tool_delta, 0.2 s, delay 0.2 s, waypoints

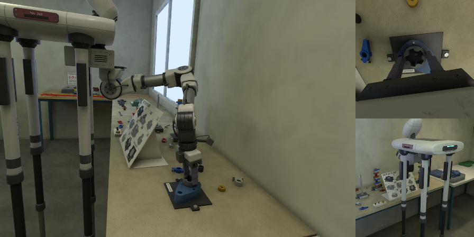R 77 388 734, 17 98 7, 41 0 -91, 58. Base. Camera 456, 2 22 98, 100 -7 0

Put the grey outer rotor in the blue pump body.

R498500512500499501490 B499500500
